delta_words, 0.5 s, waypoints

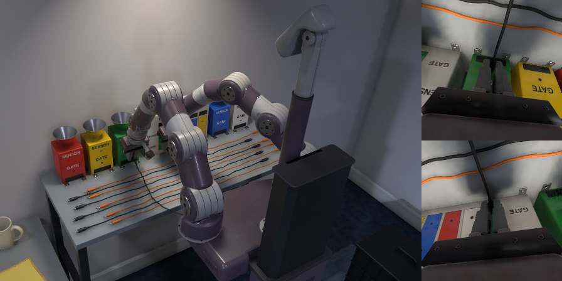R -107 1054 1468, -21 92 32, -83 0 -55, 11. L -236 1051 1387, -21 92 33, -84 1 -55, 11. Base. Camera 1907, 4 57 82, 100 -7 0

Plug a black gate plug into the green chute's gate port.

R left 5 up 2 away 7 tipaway 1 tipleft 1 close 11 L left 3 down 1 away 3 tipaway 1 tipleft 1 close 11 B500500500
